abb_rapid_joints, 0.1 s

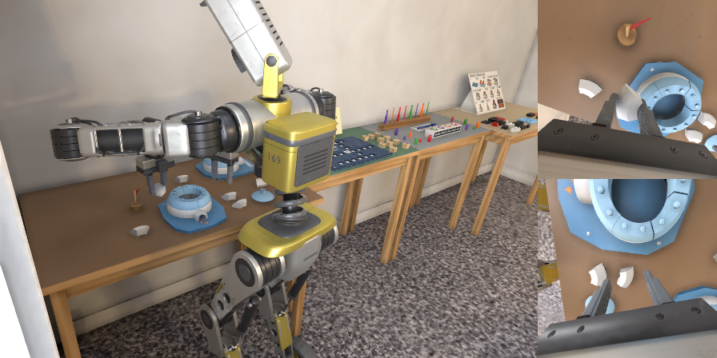R joints 83 26 -101 117 -102 80 -11, 329 -53 93, 0 0 -100, 97 24 0, 57. L joints 83 53 -98 122 79 -81 75, 360 187 111, 0 0 -100, 8 -100 0, 34. Torso joints 401. Base. Camera -666 698 701, 64 -63 -44, -69 -73 5
T_ROB_R: MoveAbsJ [82.8,26.3,-101.4,117.2,-102.5,79.9,-11.2], vmax, fine, tool0;
T_ROB_R: g_MoveTo 56.6;
T_ROB_L: MoveAbsJ [83.2,52.8,-97.8,121.9,79.2,-80.9,74.8], vmax, fine, tool0;
T_ROB_L: g_MoveTo 34.5;
Set_torso [400.6];
Set_base [0.0,0.0,0.0];

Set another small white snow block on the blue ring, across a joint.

T_ROB_R: MoveAbsJ [80.9,29.9,-101.3,119.1,-104.7,80.1,3.5], vmax, fine, tool0;
T_ROB_L: MoveAbsJ [81.6,45.2,-96.4,124.8,77.8,-83.3,97.9], vmax, fine, tool0;
T_ROB_L: g_MoveTo 29.5;
Set_base [0.1,0.0,0.0];
